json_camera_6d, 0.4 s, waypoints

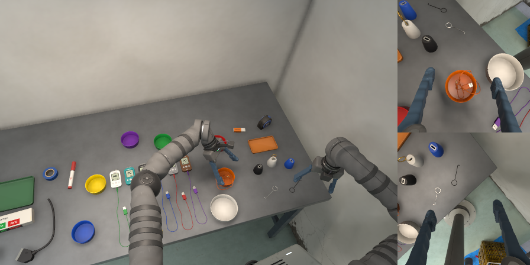R 459 204 1136, -4 56 83, 94 29 -16, 124. L 130 169 1261, 47 71 51, -51 70 -50, 124. Camera 1227, 4 -56 -83
{"right": {"position": [0.459, 0.204, 1.136], "rotation": [0.329, -0.773, 0.542, 0.943, 0.293, -0.155], "gripper": 0.124}, "left": {"position": [0.130, 0.169, 1.261], "rotation": [0.719, 0.022, -0.694, -0.507, 0.699, -0.503], "gripper": 0.124}}

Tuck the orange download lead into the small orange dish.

{"right": {"position": [0.460, 0.204, 1.136], "rotation": [0.329, -0.773, 0.542, 0.943, 0.293, -0.155], "gripper": 0.124}, "left": {"position": [0.114, 0.181, 1.261], "rotation": [0.915, -0.215, -0.340, -0.122, 0.656, -0.744], "gripper": 0.097}}
